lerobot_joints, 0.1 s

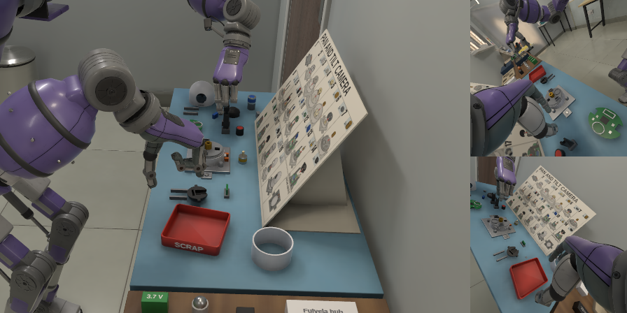R joints 73 50 -20 108 68 -87 -2, 536 -246 153, 0 0 -100, 82 57 -1, 46, tips 15 5 124, 15 88 125, 7 44 74, -10 40 66. L joints 122 45 -98 84 123 -61 -63, 544 128 96, 0 0 -100, 2 100 0, 14, tips 15 -26 124, 16 -66 125, 6 -43 74, -10 -41 66. Torso joints 352. Base. Camera 721 -887 633, -11 83 -55, 98 17 6
{"right_j1.pos": 73.1, "right_j2.pos": 49.9, "right_j3.pos": -19.6, "right_j4.pos": 108.0, "right_j5.pos": 68.3, "right_j6.pos": -87.3, "right_j7.pos": -2.2, "right_grip.pos": 48, "right_thumb_x.pos": 14.6, "right_thumb_y.pos": 4.9, "right_thumb_z.pos": 124.3, "right_index_x.pos": 15.1, "right_index_y.pos": 88.4, "right_index_z.pos": 125.4, "right_middle_x.pos": 6.5, "right_middle_y.pos": 43.6, "right_middle_z.pos": 74.1, "right_ring_x.pos": -9.9, "right_ring_y.pos": 40.4, "right_ring_z.pos": 65.7, "left_j1.pos": 121.8, "left_j2.pos": 44.5, "left_j3.pos": -98.1, "left_j4.pos": 84.1, "left_j5.pos": 123.4, "left_j6.pos": -61.2, "left_j7.pos": -62.6, "left_grip.pos": 15, "left_thumb_x.pos": 15.1, "left_thumb_y.pos": -25.5, "left_thumb_z.pos": 124.4, "left_index_x.pos": 15.6, "left_index_y.pos": -66.0, "left_index_z.pos": 125.3, "left_middle_x.pos": 6.1, "left_middle_y.pos": -43.5, "left_middle_z.pos": 74.1, "left_ring_x.pos": -9.9, "left_ring_y.pos": -40.6, "left_ring_z.pos": 65.7, "t1.pos": 352.4, "forward.pos": 0.0, "left.pos": 0.0, "turn_left.pos": 0.0}

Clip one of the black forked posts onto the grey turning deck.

{"right_j1.pos": 73.5, "right_j2.pos": 49.9, "right_j3.pos": -19.6, "right_j4.pos": 108.0, "right_j5.pos": 68.4, "right_j6.pos": -87.5, "right_j7.pos": -2.1, "right_grip.pos": 48, "right_thumb_x.pos": 14.5, "right_thumb_y.pos": 5.0, "right_thumb_z.pos": 124.3, "right_index_x.pos": 15.1, "right_index_y.pos": 88.8, "right_index_z.pos": 125.4, "right_middle_x.pos": 6.5, "right_middle_y.pos": 43.6, "right_middle_z.pos": 73.6, "right_ring_x.pos": -9.9, "right_ring_y.pos": 40.4, "right_ring_z.pos": 65.8, "left_j1.pos": 123.6, "left_j2.pos": 48.8, "left_j3.pos": -100.3, "left_j4.pos": 86.5, "left_j5.pos": 122.8, "left_j6.pos": -57.8, "left_j7.pos": -58.3, "left_grip.pos": 12, "left_thumb_x.pos": 15.0, "left_thumb_y.pos": -26.5, "left_thumb_z.pos": 124.4, "left_index_x.pos": 15.6, "left_index_y.pos": -64.0, "left_index_z.pos": 125.3, "left_middle_x.pos": 5.7, "left_middle_y.pos": -43.2, "left_middle_z.pos": 74.6, "left_ring_x.pos": -9.9, "left_ring_y.pos": -40.1, "left_ring_z.pos": 65.1, "t1.pos": 350.7, "forward.pos": 0.0, "left.pos": 0.0, "turn_left.pos": 0.0}
